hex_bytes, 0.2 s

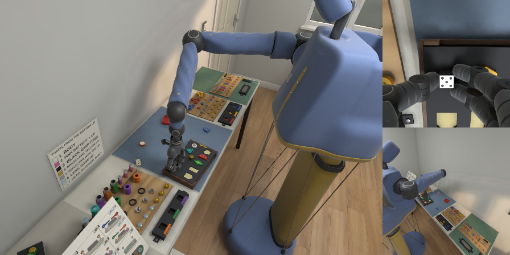R -12 1021 907, 0 100 0, 55 1 83, 15, tips 0 -20 177, 15 18 178, -15 17 178. Base. Camera 1901, 5 63 77, 100 -7 0

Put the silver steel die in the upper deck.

800800800800800800E2A8007D6803800829801800829801800800800
